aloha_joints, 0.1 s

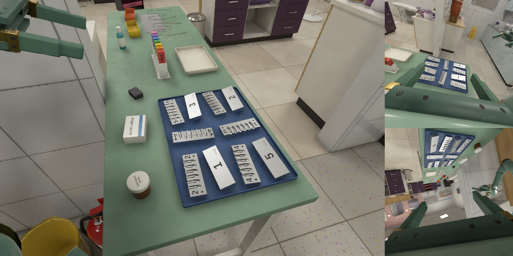R joints 48 55 -4 126 -93 81 -41, 452 -183 318, 30 89 -34, -95 33 1, 110. L joints 5 57 60 127 -99 101 -46, 389 379 331, 68 -63 -37, -68 -74 0, 110. Torso joints 238. Camera 180 40 472, 60 34 -72, 49 -87 0
[0.088, 0.988, 1.054, 2.216, -1.722, 1.769, -0.805, 1.00, 0.838, 0.960, -0.065, 2.192, -1.626, 1.422, -0.724, 1.00, 0.238]

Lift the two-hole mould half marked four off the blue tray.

[0.148, 0.982, 1.002, 2.215, -1.785, 1.793, -0.781, 0.64, 0.836, 0.960, -0.065, 2.191, -1.626, 1.421, -0.726, 1.00, 0.238]
